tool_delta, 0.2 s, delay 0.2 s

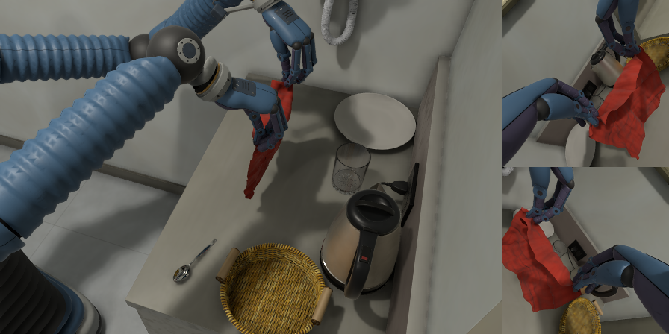R 14 601 571, 15 99 0, 99 -15 1, 0, tips 15 35 144, 23 45 143, 6 46 143, -11 42 138. L 77 600 737, 10 99 -10, -72 14 68, 0, tips 14 -31 144, 23 -43 143, 6 -44 142, -10 -41 137. Camera 1613, 0 77 64, 100 1 0

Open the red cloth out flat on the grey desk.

R480556507494501500500t501513499i498494497m500496498r500500500 L476448507506499500500t501488499i498507496m500504498r500500500
